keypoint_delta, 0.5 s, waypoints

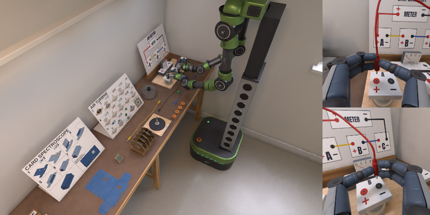R 119 1177 1661, -64 1 77, 77 0 64, 5, tips 0 -12 127, 12 10 130, -12 11 130. L 24 1169 1495, -87 0 50, 50 7 86, 5, tips 0 13 127, 12 -8 130, -12 -9 130. Base. Camera 2138, -2 73 68, 100 2 0

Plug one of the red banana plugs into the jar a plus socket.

R496518507503501504495501497t500508496i500493497m500493496 L493518504498500497502500505t500493497i500506497m500507497 B500500500
